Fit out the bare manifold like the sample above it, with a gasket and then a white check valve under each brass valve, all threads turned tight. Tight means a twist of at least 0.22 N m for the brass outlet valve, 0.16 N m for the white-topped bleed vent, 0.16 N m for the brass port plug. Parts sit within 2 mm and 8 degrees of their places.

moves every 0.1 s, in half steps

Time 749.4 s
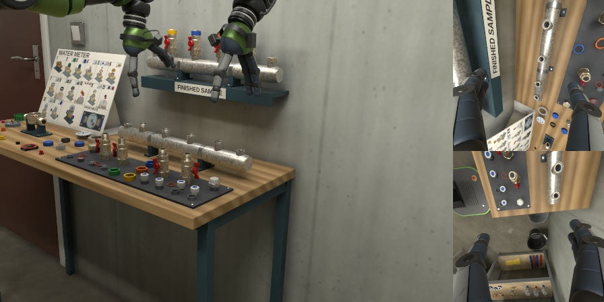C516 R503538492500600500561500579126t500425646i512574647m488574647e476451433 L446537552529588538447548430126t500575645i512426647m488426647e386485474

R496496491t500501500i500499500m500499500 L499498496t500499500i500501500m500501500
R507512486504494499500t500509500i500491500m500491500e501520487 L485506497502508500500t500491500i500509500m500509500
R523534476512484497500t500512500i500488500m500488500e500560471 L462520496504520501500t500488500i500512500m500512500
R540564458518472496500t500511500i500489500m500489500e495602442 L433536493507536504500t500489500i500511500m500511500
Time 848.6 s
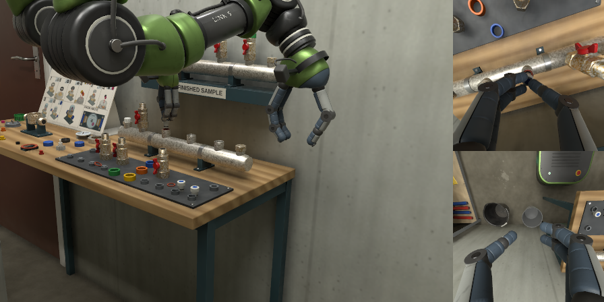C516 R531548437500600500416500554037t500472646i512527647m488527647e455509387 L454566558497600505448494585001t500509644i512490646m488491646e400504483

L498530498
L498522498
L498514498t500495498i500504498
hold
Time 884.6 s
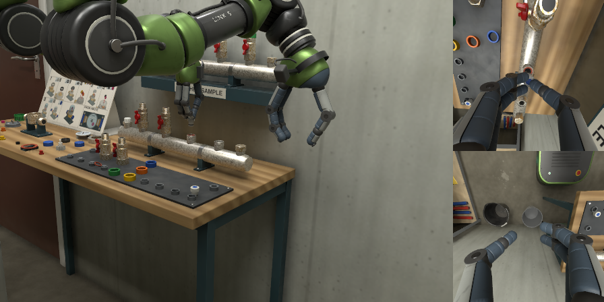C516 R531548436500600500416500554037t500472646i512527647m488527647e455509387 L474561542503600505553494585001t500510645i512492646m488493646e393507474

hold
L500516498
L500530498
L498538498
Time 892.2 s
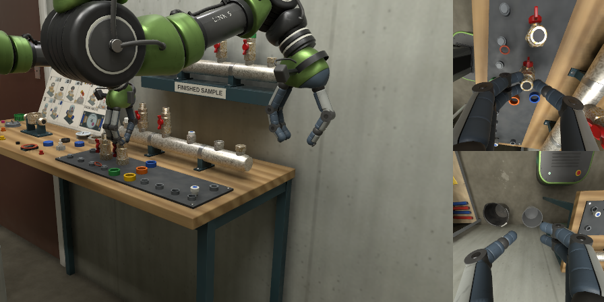C516 R531548437500600500416500554037t500472646i512527647m488527647e456509387 L427578535500600500547500588014t500515646i512484646m488484646e368509451

Lt500501500i500504500m500504500
Lt500499500i500499500m500501500
Lt500495498i500502499m500502499
Lt500491497i500504499m500503499
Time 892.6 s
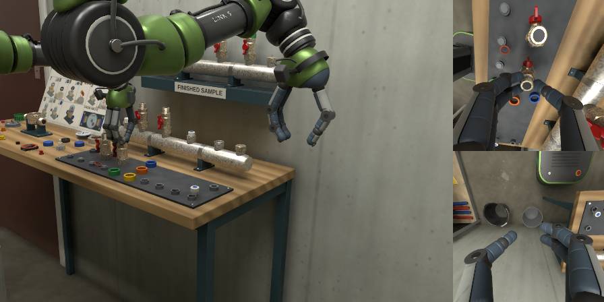C516 R531548437500600500416500554037t500472646i512527647m488527647e456509387 L427578535500600500547500588013t500515646i512484646m488485647e368509451

Li500505498m500505498
Lt500494498m500504499
L498494498m500504498
L498488498
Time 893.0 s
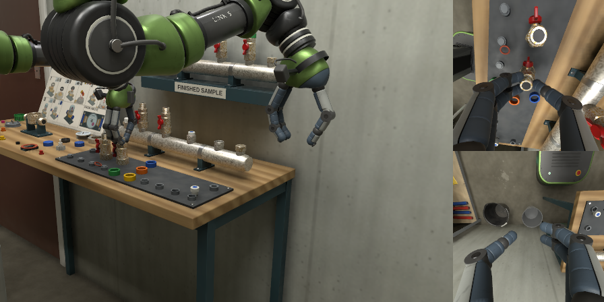C516 R531548437500600500416500554037t500472646i512527647m488527647e456509387 L427578535500600500547500588012t500514645i512484646m488485647e368509451

L498484498498482500500
L498488498496446501500
L498492498496414501500
L498496500496390501500t500493497i500506498m500506498
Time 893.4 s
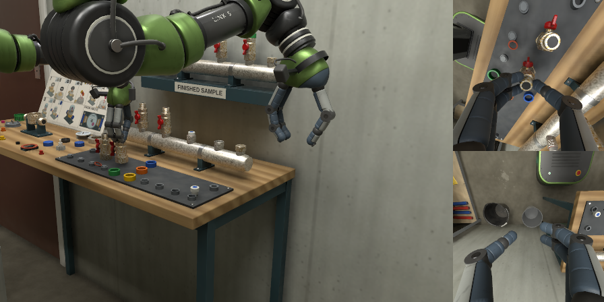C516 R531548437500600500416500554037t500472646i512527647m488527647e456509387 L427576535500600497517503599012t500514645i512484646m488485646e368509453

L498496500496380501500
L498496500496374499500t500492497i500507498m500507498
L496498501496386499500
L498502500498424498500
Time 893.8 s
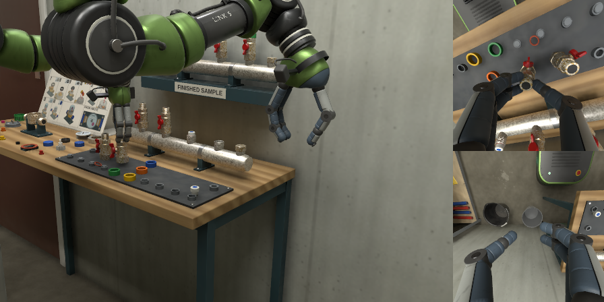C516 R531548437500600500416500554037t500472646i512527647m488527647e456509387 L426576535503600496449505586011t500513645i512484646m488485647e373509459

L498508500
L500510498
L500506498500498500500
hold
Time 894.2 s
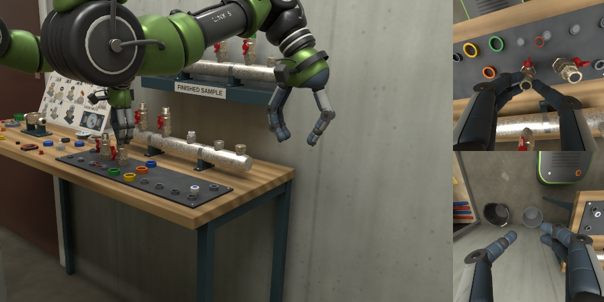C516 R531548436500600500416500554037t500472646i512527647m488527647e456509387 L426578535504600496442506581011t500513645i512484646m488485647e375509461

hold
hold
Lt500495498i500505498m500504498
Lt500499500i500501500m500501500
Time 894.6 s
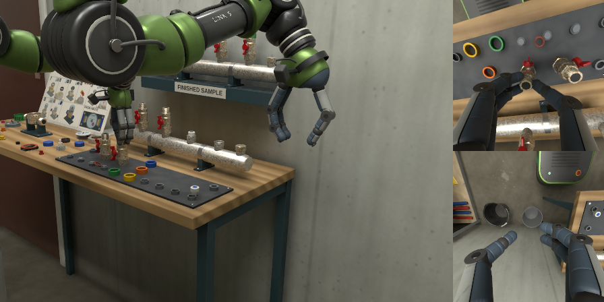C516 R531548437500600500416500554037t500472646i512527647m488527647e456509387 L426578535503600496442506581012t500514645i512484646m488485646e375509461

Lt500501500i500499500m500499500
Lt500503500i500497500m500497500
Lt500504500i500496500m500496500
Lt500506500i500495500m500494500
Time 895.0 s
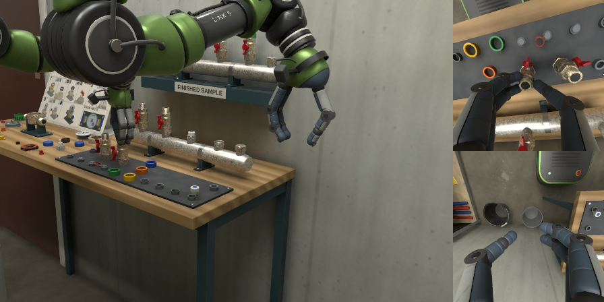C516 R531548436500600500416500554037t500472646i512527647m488527647e456509387 L426578535504600496442506581019t500517645i512481647m488482647e375509461

Lt500507500i500495500m500494500
Li500498500
Lm500498500
hold
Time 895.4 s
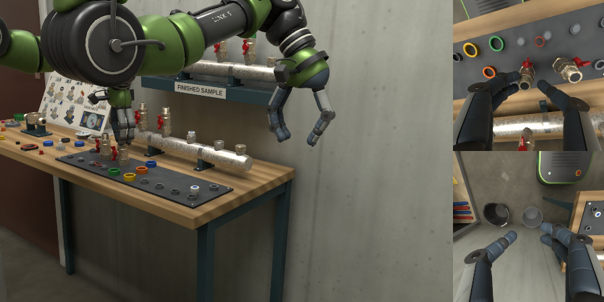C516 R531548437500600500416500554037t500472646i512527647m488527647e456509387 L426578535504600496442506581028t500523645i512478647m488477647e375509461

hold
hold
hold
hold
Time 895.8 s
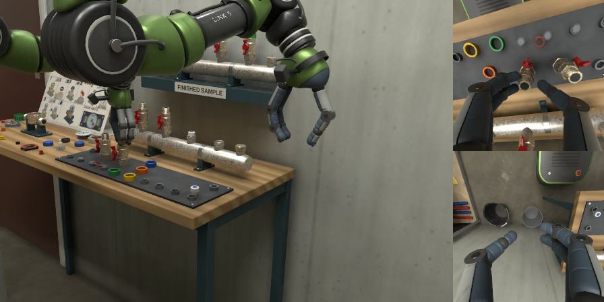C516 R531548437500600500416500554037t500472646i512527647m488527647e456509387 L426578535504600496442506581029t500523645i512478647m488477647e375509461

L500498498502510502500
L500500500507542503500
L502500500512574506500
L502500498509596504500
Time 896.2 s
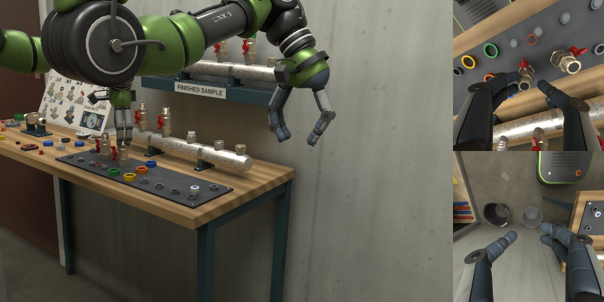C516 R531548437499600500416500554037t500472646i512527647m488527647e456509387 L427578535501600499466502594029t500523645i512478647m488477647e373509459

L500498498507594503500
L498498500504564499500
hold
hold
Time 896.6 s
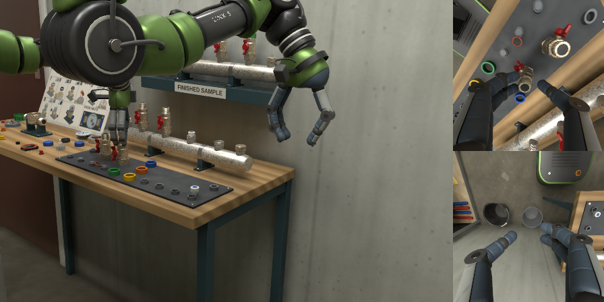C516 R531548436500600500416500554037t500472646i512527647m488527647e456509387 L427578535500600501501499600029t500523645i512478647m488477647e369509454

hold
L500500498500500500500
hold
L501498494
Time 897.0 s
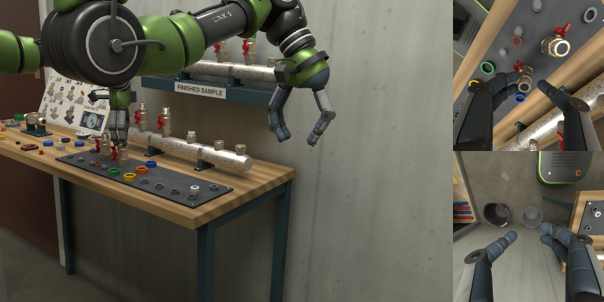C516 R531548437500600500416500554037t500472646i512527647m488527647e456509387 L427578535500600501501499600029t500523645i512478647m488477647e369509454

L502498491
L502498491
hold
hold
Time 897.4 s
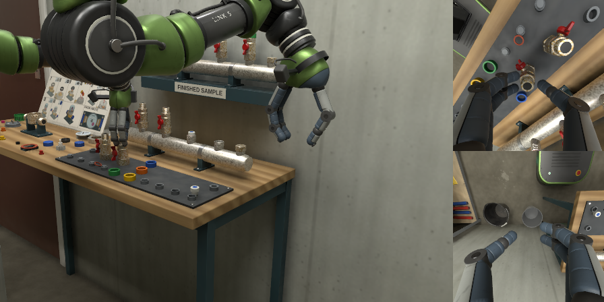C516 R531548437500600500416500554037t500472646i512527647m488527647e456509387 L427578534500600501501499600029t500523645i512478647m488477647e369509454

hold
Lt500496500i500505500m500505500
hold
Lt500496500i500505500m500505500
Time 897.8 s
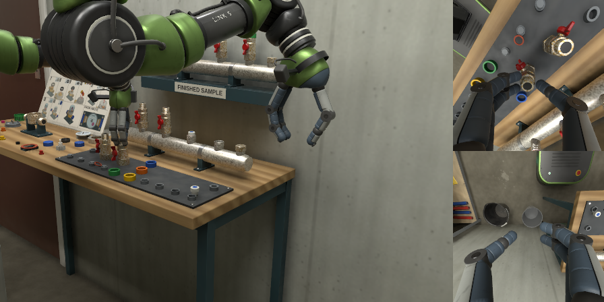C516 R531548437500600500416500554037t500472646i512527647m488527647e456509387 L427578534500600501501499600022t500520645i512481647m488481647e368509454

Lt500496500i500506500m500506500
Lt500496500i500505500m500505500
Lt500496500i500506500m500506500
Lt500496501i500501500m500506500
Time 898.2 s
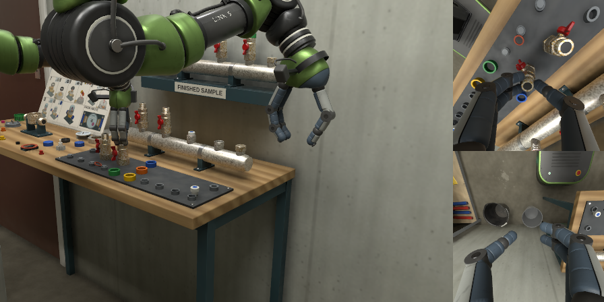C516 R531548437500600500416500554037t500472646i512527647m488527647e456509387 L427578534500600500501500600014t500517646i512485647m488485647e368509454

Lt500501500m500506499
Lt500498499i500503499m500503499
Lt500495498i500506498m500505498
Lt500492497i500507498m500505498
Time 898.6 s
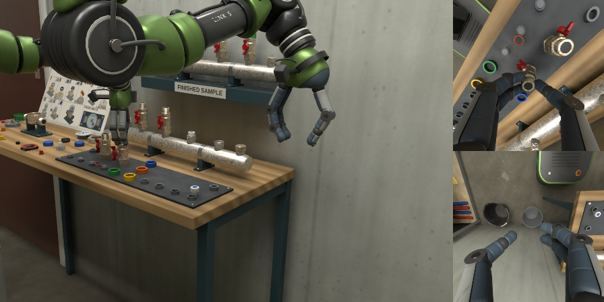C516 R531548437500600500416500554037t500472646i512527647m488527647e456509387 L427578534500600500501500600013t500517646i512487647m488487647e369509454

Li500506498
L502494498
L510474500498496500500m500505498
L528454504498486498500t500494498
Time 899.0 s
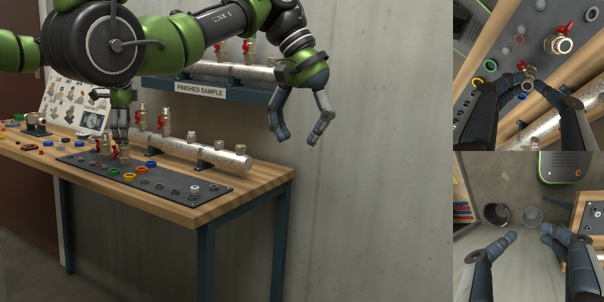C516 R531548437500600500416500554037t500472646i512527647m488527647e456509387 L428576534500600500499500600012t500516645i512486647m488486647e369509454

L554442510498468498500i500507497m500506497
L577440513498452498500
L590440516498442498500t500493497
L594442517498438498500t500492497m500507497
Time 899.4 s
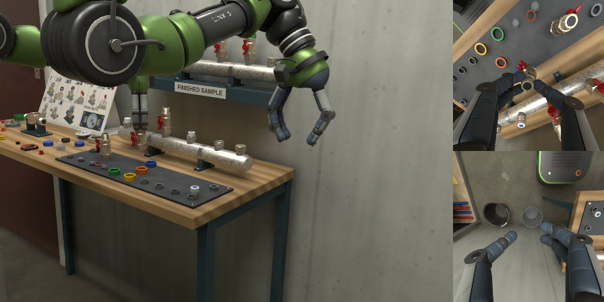C516 R531548437500600500416500554037t500472646i512527647m488527647e456509387 L441566537501600499472502596012t500515645i512487647m488486647e377509463

L596444517496436499500i500508497m500508497
L596444517496436499500
L594442517496436499500
L594444515496438499500
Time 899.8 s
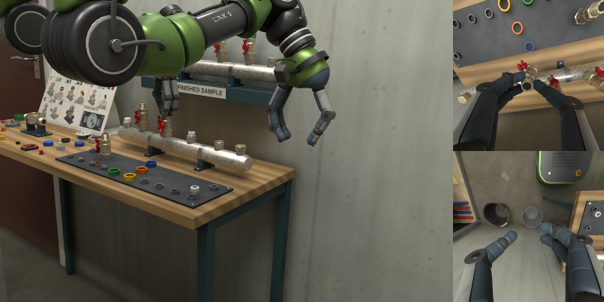C516 R531548437500600500416500554037t500472646i512527647m488527647e456509387 L458557540503600497438504579012t500515645i512487647m488486647e395506476

L592444516495438497500
L586456515498444498500
L564482512498464498500
L541508507
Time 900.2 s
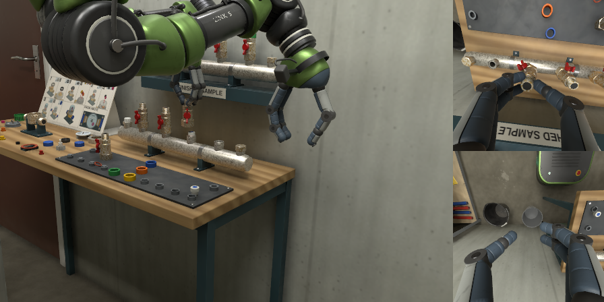C516 R531548437499600500416500554037t500472646i512527647m488527647e455509387 L472552543504600497418506557012t500515645i512487647m488486647e411499485

L519514502500494498500
hold
hold
hold
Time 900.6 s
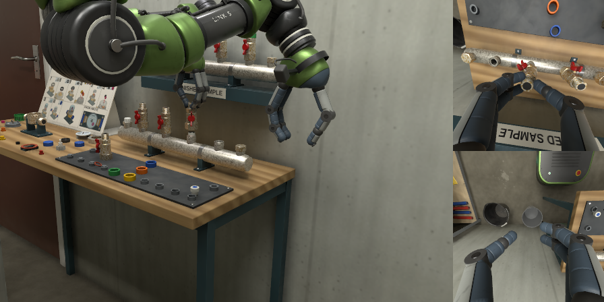C516 R531548436500600500416500554037t500472646i512527647m488527647e455509387 L474553543505600497417506556012t500515645i512487647m488486647e413498487

hold
L498512498500502500500
L500526498
L500532498
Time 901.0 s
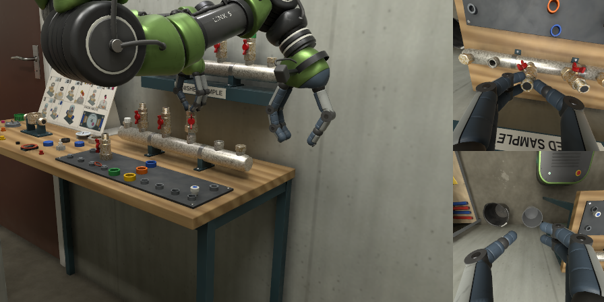C516 R531548436499600500416500554037t500472646i512527647m488527647e455509387 L474556543505600497418506557012t500515645i512487647m488486647e413498487

L500526498
L498514498
hold
hold
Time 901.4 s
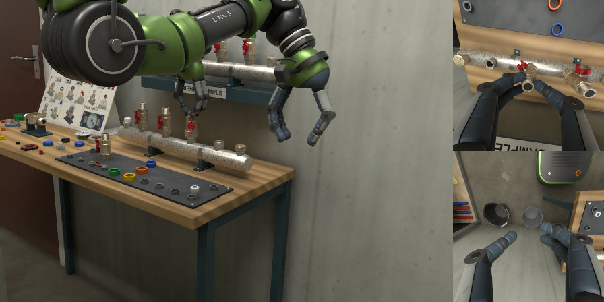C516 R531548437500600500416500554037t500472646i512527647m488527647e455509387 L474559543505600497418506557012t500516645i512488647m488487647e413498487

hold
Lt500505500i500497500m500497500
Lt500508502m500495501
Lt500510502i500493502m500493502
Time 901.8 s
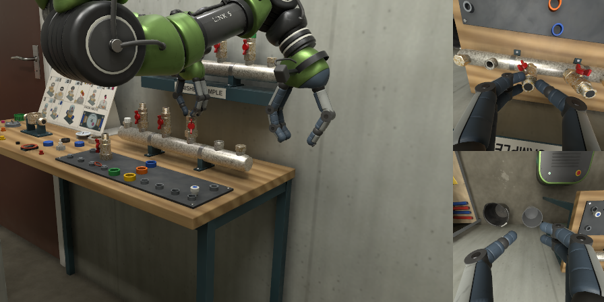C516 R531548436499600500416500554037t500472646i512527647m488527647e455509387 L474559543505600497418506557019t500521646i512486647m488484647e413498487

L498500498t500510502i500493502m500493502
Lt500510502i500493502m500493502
Lt500510501i500493501m500493501
Lt500510501i500493501m500493501
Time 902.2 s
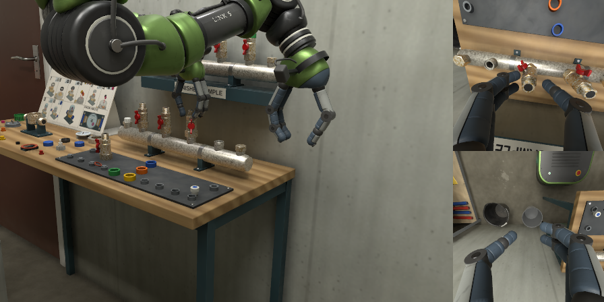C516 R531548436499600500416500554037t500472646i512527647m488527647e455509387 L474559543505600497418506557037t500532648i512479649m488477649e413498487

Lt500510501i500493501m500493501
Lt500509500i500493501m500493501
Lt500508500i500493501m500494501
Lt500507499i500494500m500495500
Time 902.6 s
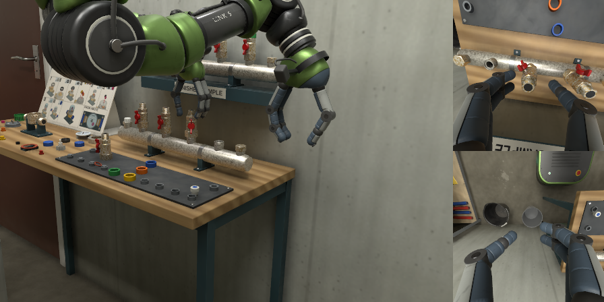C516 R531548436499600500416500554037t500472646i512527647m488527647e455509387 L474559543505600497418506557058t500544648i512469650m488468650e413498487

Lt500507499i500494500m500495500
Lt500506499i500495500m500496500
Lt500506499i500494500m500495500
L502500500500508502500t500500498i500487497m500487497
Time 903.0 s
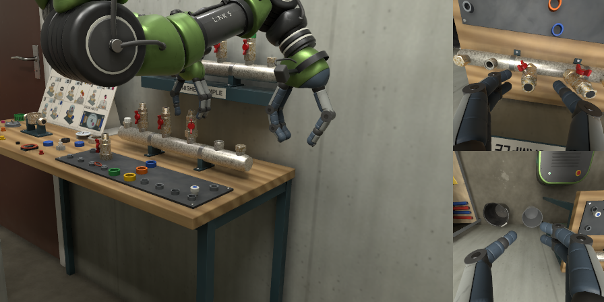C516 R531548436499600500416500554037t500472646i512527647m488527647e455509387 L474559543505600497418506557071t500551647i512463650m488463650e413498487

L510502500503524503500t500507498i500480497m500480496
L526506498503536503500t500508499i500481497m500481497
L542514496503544505500
L556524485505540505500
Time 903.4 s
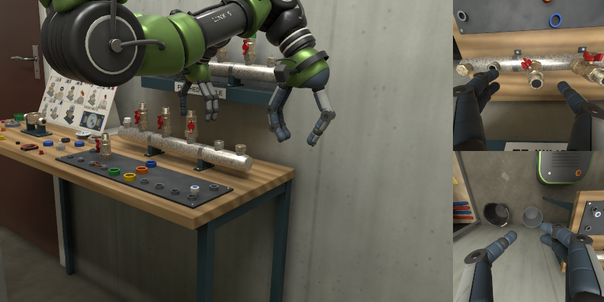C516 R531548436500600500416500554037t500472646i512527647m488527647e455509387 L479561543501600498431503573097t500558646i512444647m488444647e416497486

L567536468505528505500
L564538448505514503500
L551530437
L525516431
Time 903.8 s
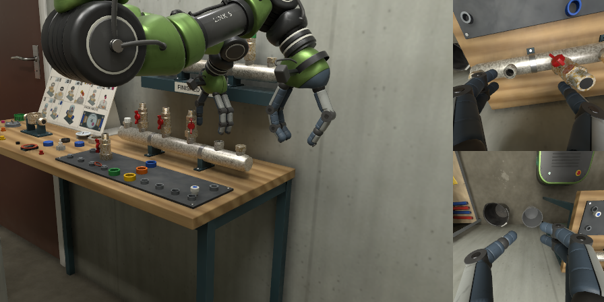C516 R531548437499600500416500554037t500472646i512527647m488527647e455509387 L490567534499600500438499579099t500559646i512443647m488443647e424493485

L498506431
L470502441
L447500459
L434500482
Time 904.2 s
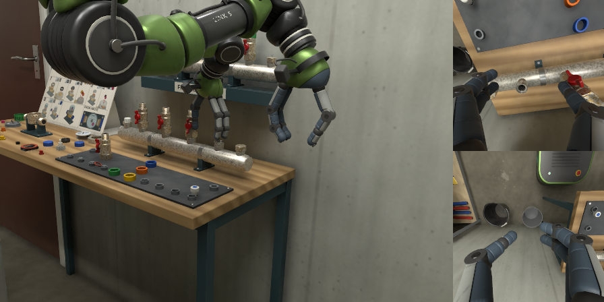C516 R531548436499600500416500554037t500472646i512527647m488527647e455509387 L485567525500600500438500579099t500559646i512443647m488443647e418497479

L432500509
L444500533t500500499
L463500554
L490498564t500502499
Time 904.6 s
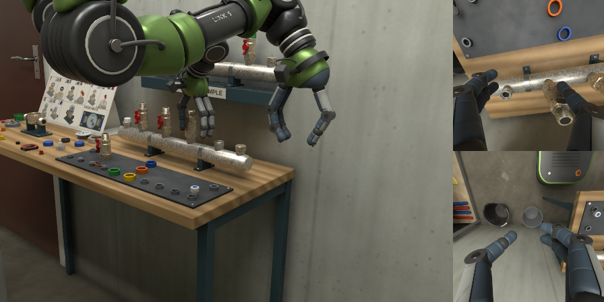C516 R531548436499600500416500554037t500472646i512527647m488527647e455509387 L476568531500600500438500579096t500556646i512443647m488443647e411501478

L517498564
L540498548
L557498526t500503500
L563498498t500502500
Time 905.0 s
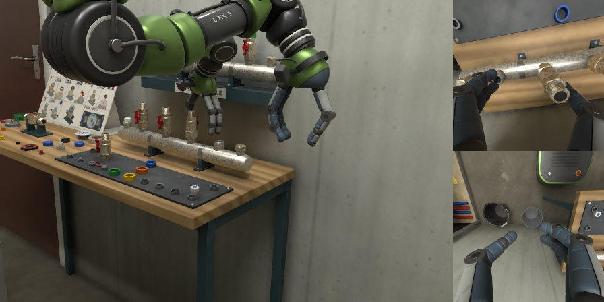C516 R531548437500600500416500554037t500472646i512527647m488527647e456509387 L483568538499600500438500578100t500560645i512443647m488443647e418496484

L559498470
L539498448t500499500
L516498435t500498500
L487498435t500497501
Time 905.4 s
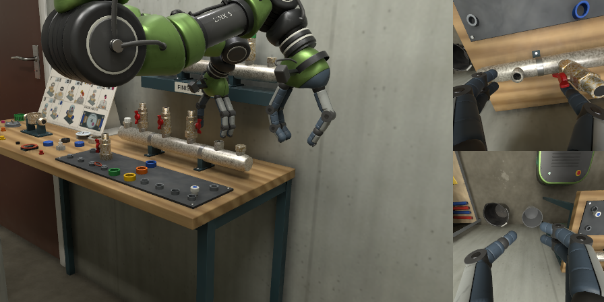C516 R531548436499600500416500554037t500472646i512527647m488527647e455509387 L490568530499600500438500579102t500562645i512443647m488443647e424493483

L460500443t500496501
L441500466t500496501
L432500491t500496500
L437500519t500498500
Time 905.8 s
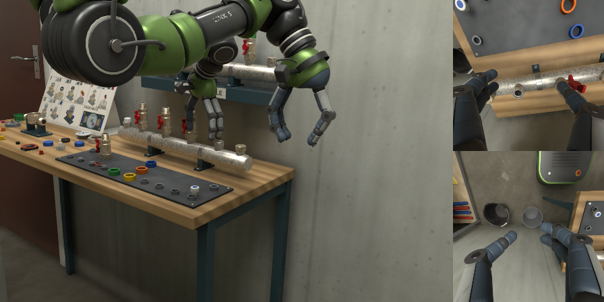C516 R531548436499600500416499554037t500472646i512527647m488527647e455509387 L481568525500600500438500579096t500556646i512443647m488443647e414500478

L448500543
L471500560t500502500
L499500566
L527498557t500504500
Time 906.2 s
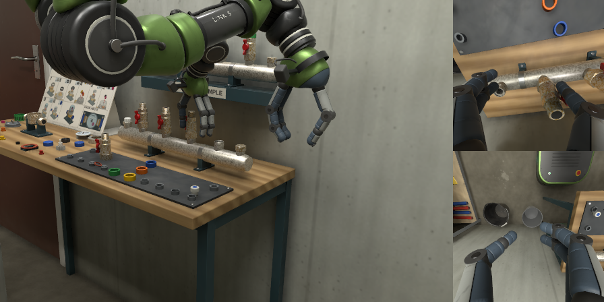C516 R531548436500600500416500554037t500472646i512527647m488527647e456509387 L477568535499600500438500579096t500556646i512443647m488443647e412500480

L549498542t500504499
L561498517t500504499
L563498488
L551498462
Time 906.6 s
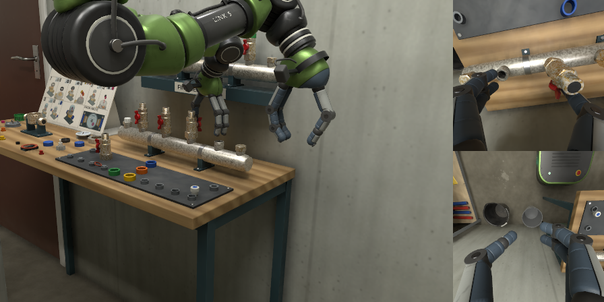C516 R531548437500600500416500554037t500472646i512527647m488527647e455509387 L487568537499600500438500578101t500561645i512443647m488443647e422494485

L532498441
L505498433t500498501
L477498435t500497501
L454498451t500496501
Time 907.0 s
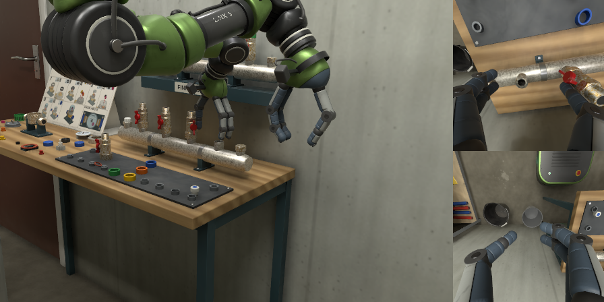C516 R531548436499600500416500554037t500472646i512527647m488527647e455509387 L488568527500600500438500579101t500561645i512443647m488443647e422495481

L436500473t500496501
L433500501
L437500529t500498500
L456500551
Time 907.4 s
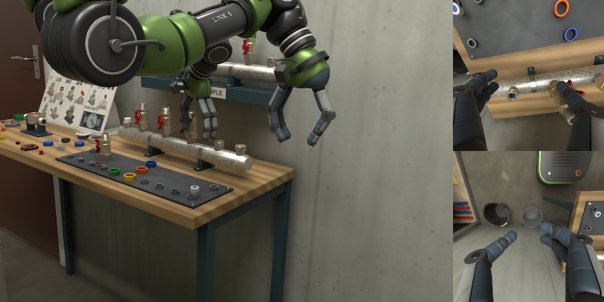C516 R531548436499600500416500554037t500472646i512527647m488527647e455509387 L478568527500600500438500579095t500555646i512443647m488443647e411501477

L482500564t500502500
L510500563
L537498553t500504499
L553498533t500504499
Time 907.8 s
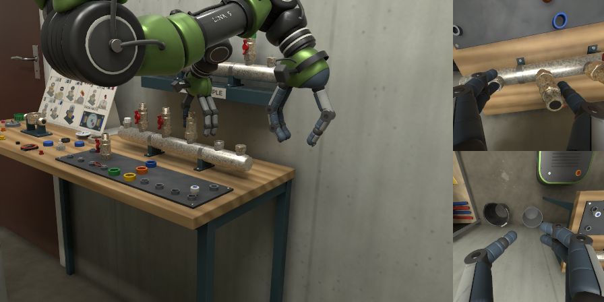C516 R531548437500600500416500554037t500472646i512527647m488527647e456509387 L480568537499600500438500578098t500558646i512443647m488443647e415498483

L563498506
L559498478
L547498452
L521498438t500498500
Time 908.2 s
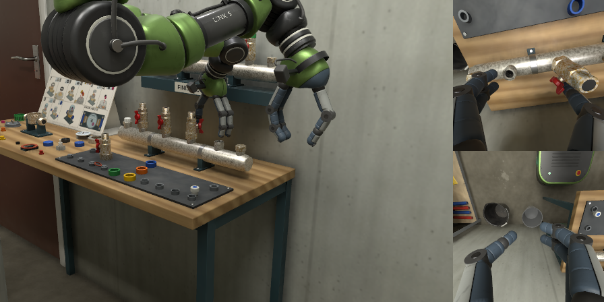C516 R531548437500600500416500554037t500472646i512527647m488527647e455509387 L489568534499600500438500578103t500563645i512443647m488443647e424493485

L495498433t500496501
L471498443t500495501
L456498459t500494501
L451500476
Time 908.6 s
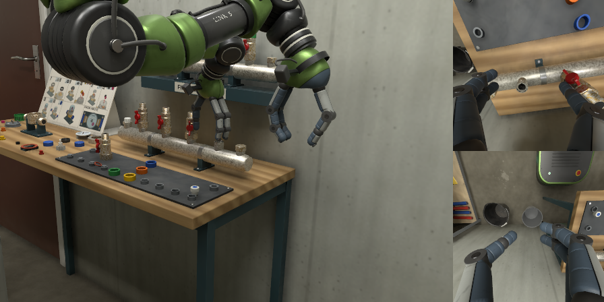C516 R531548436499600500416500554037t500472646i512527647m488527647e455509387 L486568525500600500439500579098t500558645i512443647m488443647e419497479

L455502490t500496501
L460504497
L465504498
Lt500501500
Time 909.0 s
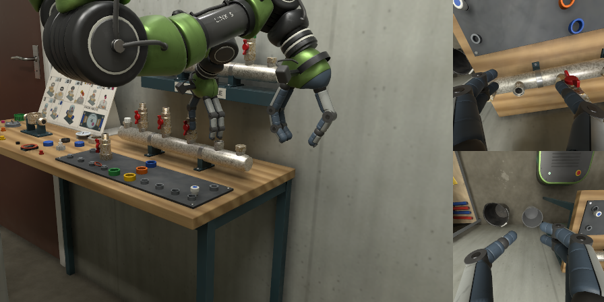C516 R532548436499600500416499554037t500472646i512527647m488527647e455509387 L483567526501600501441499581094t500554646i512443647m488443647e414500477

L472506496t500503499
Lt500505499
Lt500506499
L476506495t500508499
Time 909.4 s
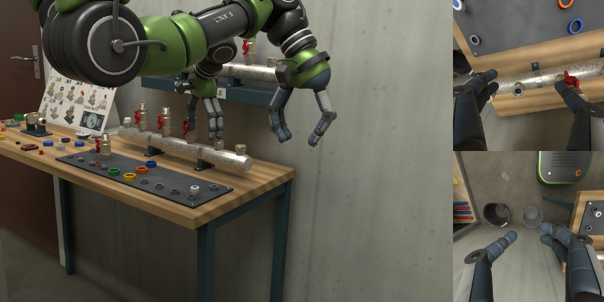C516 R532548436499600500416499554037t500472646i512527647m488527647e455509387 L483567526501600501441499581093t500553646i512443647m488443647e413500477

Lt500509498
L478506495t500500499i500504500m500503500
L492506492t500491499i500512500m500511500
L506504490t500490500i500512500m500511500
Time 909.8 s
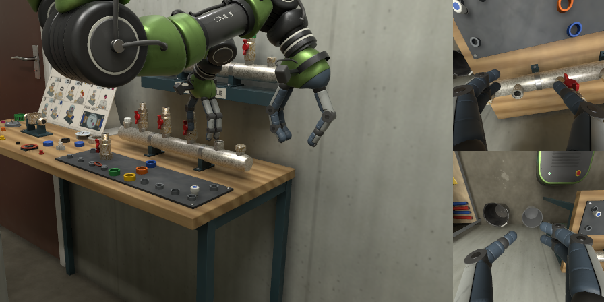C516 R531548437499600500416500554037t500472646i512527647m488527647e455509387 L482568525499600500440499580082t500548646i512449647m488449647e413500477

L521498493t500489500i500512500m500511500
L524492497t500490500i500512500m500511500
L504478489500500500500t500495500i500511500m500512500
L477466479498504498500t500496500i500505500m500505500
